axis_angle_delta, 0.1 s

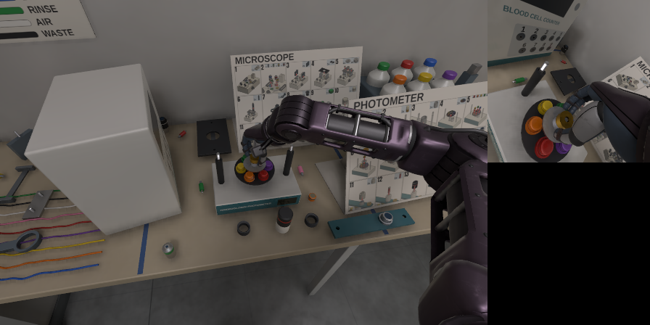R 517 -128 137, 0 0 -100, 93 37 -1, 32, tips 13 17 105, 20 62 106, 5 61 105, -8 34 55, -18 33 50. Base. Head -12 48. Camera 128 -19 564, 66 -14 -74, -21 -98 0

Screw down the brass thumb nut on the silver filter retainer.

position: 0.0 0.0 0.0; rotation: 0.04 0.03 1.00 1.3; gripper: 3.4; thumb: -0.1 0.0 0.0; index: 0.0 0.0 0.0; middle: 0.0 0.1 0.0; ring: 0.0 0.0 0.0; little: 0.0 0.0 -0.1
